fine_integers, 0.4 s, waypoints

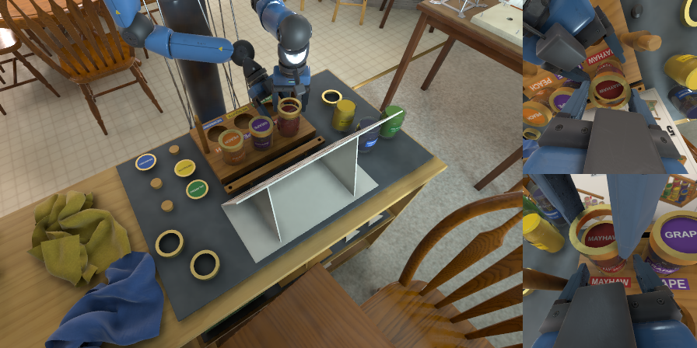R 450 60 76, 78 13 -62, 17 -99 0, 81. L 482 66 140, 0 0 -100, 56 83 0, 72. Base. Camera 974 -313 723, -48 26 -84, 53 85 -4
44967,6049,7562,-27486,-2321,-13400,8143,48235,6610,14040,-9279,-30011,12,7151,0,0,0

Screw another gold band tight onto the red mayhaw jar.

44957,6036,7559,-27483,-2310,-13399,8143,48253,6597,12706,-9291,-30000,7,6158,14,12,2
